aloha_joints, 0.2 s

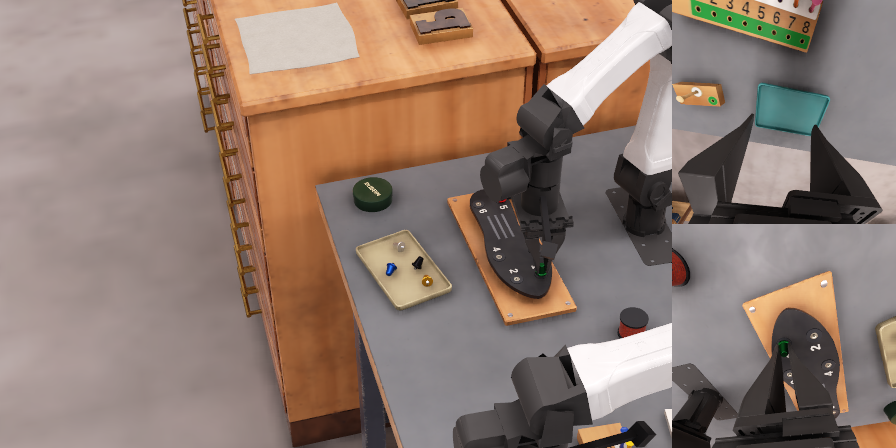R joints 19 -8 128 61 90 113, 275 -185 834, 0 -1 -100, 100 -7 0, 11. L joints -1 24 78 77 88 2, 396 295 889, 1 -4 -100, -4 100 -4, 75. Camera 725 1032 2048, -8 -75 -66, -99 16 -6
[-0.009, 0.417, 1.368, 1.352, 1.531, 0.033, 1.00, 0.328, -0.148, 2.232, 1.059, 1.578, 1.969, 0.15]

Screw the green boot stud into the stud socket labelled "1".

[-0.009, 0.417, 1.368, 1.352, 1.531, 0.033, 1.00, 0.332, -0.153, 2.235, 1.061, 1.580, 2.010, 0.02]
